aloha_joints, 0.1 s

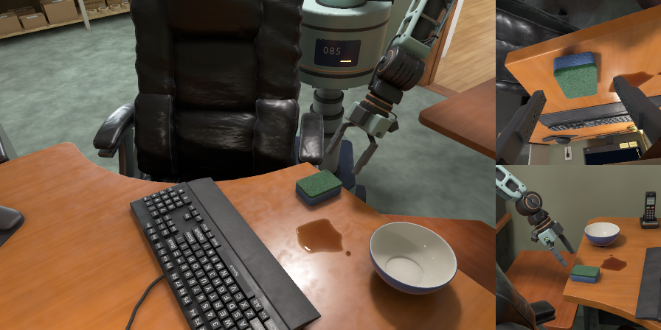R joints -37 71 -39 90 20 16 56, 683 15 79, 34 -42 -84, 77 63 0, 80. Torso joints 209. Camera 1402 -79 624, -77 -14 -63, -16 99 -3
[-0.645, 1.232, -0.686, 1.577, 0.357, 0.271, 0.984, 1.00, 0.209]

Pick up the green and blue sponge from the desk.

[-0.659, 1.258, -0.706, 1.575, 0.362, 0.250, 1.001, 1.00, 0.209]
